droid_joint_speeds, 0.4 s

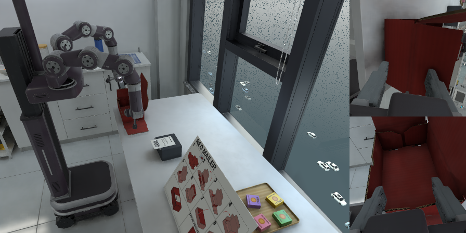R joints 15 81 11 87 -105 -63 0, 405 -83 69, 1 89 -46, 100 0 2, 74. L joints 25 66 29 82 -111 -59 84, 396 149 88, 9 -85 -52, -11 -53 84, 60. Torso joints 786. Base. Camera 226 -1389 838, 29 80 -53, 94 -33 1

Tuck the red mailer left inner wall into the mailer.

[0.00, 0.00, 0.00, 0.00, 0.00, 0.00, 0.00, 0.20, -0.53, -0.70, 0.70, 0.28, 1.28, 0.61, -0.97, 0.36, 0.003, 0.000, 0.000, 0.000]
